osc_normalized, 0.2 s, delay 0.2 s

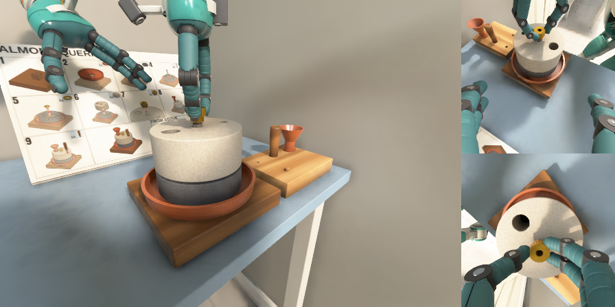R 475 102 962, 0 0 -100, 98 18 0, 18, tips 0 -18 145, 12 16 146, -12 17 146. L 519 267 995, -17 -65 -74, -97 26 -1, 126, tips 0 76 146, 12 -74 147, -12 -75 146. Base. Head 8 22. Camera 195 13 1006, 92 13 -37, 14 -99 0

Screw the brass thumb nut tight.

[0.003, 0.006, -0.001, 0.002, 0.002, -0.661, 0.96, 0.000, 0.000, 0.000, 0.000, 0.000, 0.000, 0.000, 0.000, 0.000, 0.000, 0.000, 0.000, 0.000, 0.000, 0.000, -0.99, 0.000, 0.000, 0.000, 0.000, 0.000, 0.000, 0.000, 0.000, 0.000, 0.000, 0.000, 0.000, 0.000, 0.000]
